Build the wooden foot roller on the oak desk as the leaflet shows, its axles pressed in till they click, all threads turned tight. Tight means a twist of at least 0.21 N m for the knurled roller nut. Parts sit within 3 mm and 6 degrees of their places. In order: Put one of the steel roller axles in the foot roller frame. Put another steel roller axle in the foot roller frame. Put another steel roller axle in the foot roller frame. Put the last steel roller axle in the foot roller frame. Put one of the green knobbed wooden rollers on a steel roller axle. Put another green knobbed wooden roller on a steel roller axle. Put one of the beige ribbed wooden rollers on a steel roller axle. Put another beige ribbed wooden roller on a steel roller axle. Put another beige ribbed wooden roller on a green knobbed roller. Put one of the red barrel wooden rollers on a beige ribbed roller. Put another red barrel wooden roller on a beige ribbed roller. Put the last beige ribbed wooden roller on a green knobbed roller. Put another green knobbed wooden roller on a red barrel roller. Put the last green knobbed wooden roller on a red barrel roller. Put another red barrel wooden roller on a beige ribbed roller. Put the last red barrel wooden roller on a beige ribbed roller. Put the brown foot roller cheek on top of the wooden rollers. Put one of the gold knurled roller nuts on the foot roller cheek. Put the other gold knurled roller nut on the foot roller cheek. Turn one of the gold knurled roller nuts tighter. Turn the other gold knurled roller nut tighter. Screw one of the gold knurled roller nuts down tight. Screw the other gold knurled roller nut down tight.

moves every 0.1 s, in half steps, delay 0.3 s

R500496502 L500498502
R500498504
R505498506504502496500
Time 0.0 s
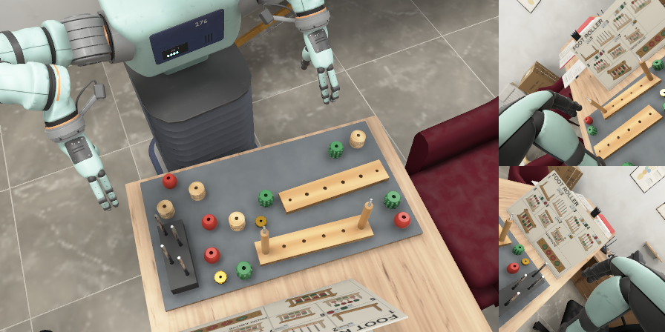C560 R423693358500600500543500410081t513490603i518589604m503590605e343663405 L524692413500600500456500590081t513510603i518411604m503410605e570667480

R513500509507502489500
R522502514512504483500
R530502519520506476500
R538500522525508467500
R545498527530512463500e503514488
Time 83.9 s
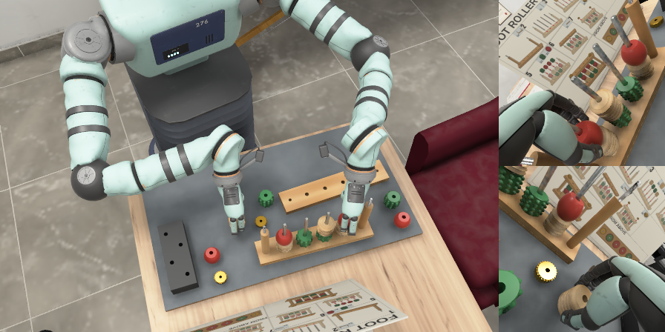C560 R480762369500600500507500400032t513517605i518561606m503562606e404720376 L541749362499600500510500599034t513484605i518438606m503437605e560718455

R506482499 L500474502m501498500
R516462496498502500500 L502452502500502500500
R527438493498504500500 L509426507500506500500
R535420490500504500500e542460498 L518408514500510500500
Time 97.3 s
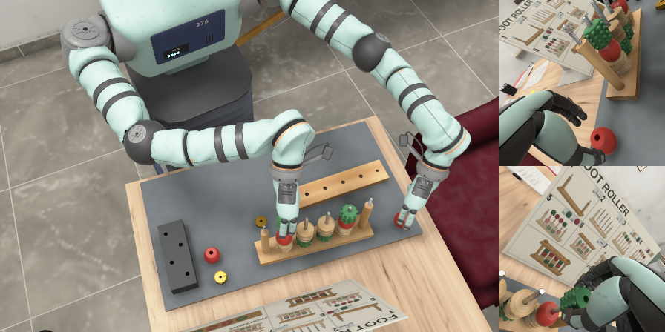C560 R508729352496600501489500401029t514518604i518559605m503561605e438698384 L576753367500600500543500590045t512489604i518432606m503432605e561715454

R494548503502500500500t500503500i500498500m500499500 L496538502t500491500i500508500m500509500
R496542502t500499500i500501500m500501500 L496530502t500487500i500512500m500512500
R496522504t500499500i500501500m500501500 L496516502t500494500i500507500m500506500
R496504504t500499500i500502500m500502500 L496502504t501496499i500502499m500500499
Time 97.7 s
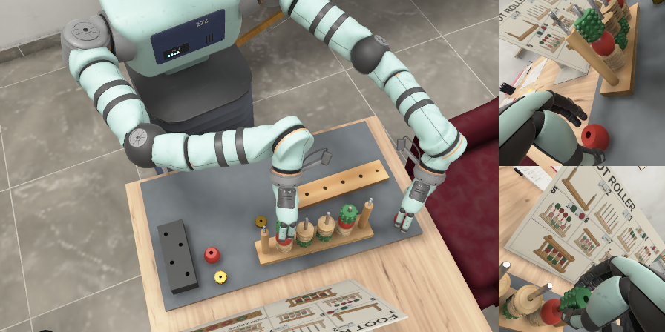C560 R507736352496600501489500401030t514518604i518559605m503562606e437701384 L576759367500600500543500590042t512488605i518433606m503433605e560717455

Rt500498500i500502500m500502500 L496500504t502490497i500505498m500501498
Rt500494500i500506500m500505500 Lt502486497i500507498m501503498
Ri500507500
Rt499496500i500505500 Li499509498m500505499
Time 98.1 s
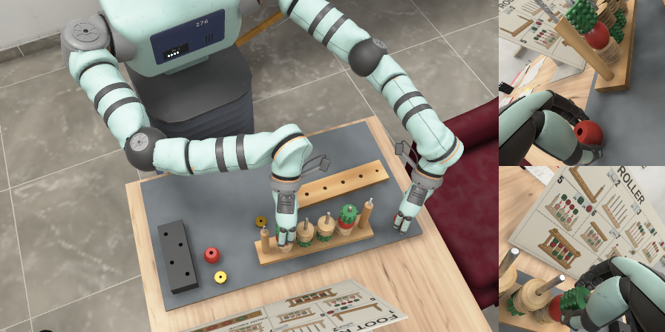C560 R507740353496600501489501401034t514516605i518562605m503564606e437704384 L575762367500600500544500590033t512483605i518438605m503438605e559719454

R496494500 L496496502
R494476501 L488478501500498500500
R494456503 L480456500500496500500
R488446503 L472428499500494500500t501491499i500505500m501503500
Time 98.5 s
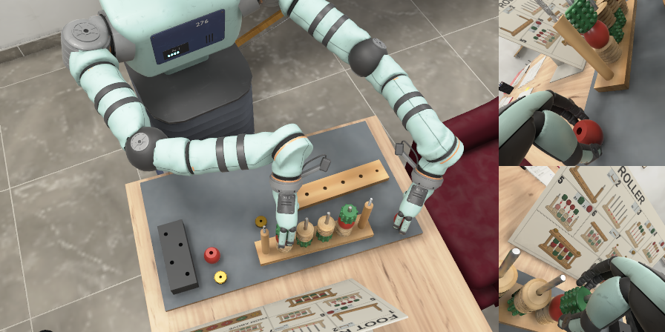C560 R508740353496600501489501401045t513511605i518568605m503568606e437704384 L575762367500600500544500590031t512482604i518439605m503438605e559719454

R476448500500502500500 L464408498500494500500t501489498i500506499
R453474497500506498500 L459402496500492500500t501488497i500508498
R431504495500508498500 L459402496500492500500t501487497i499509498m500505498
R419530492500508498500 L457402494500492500500
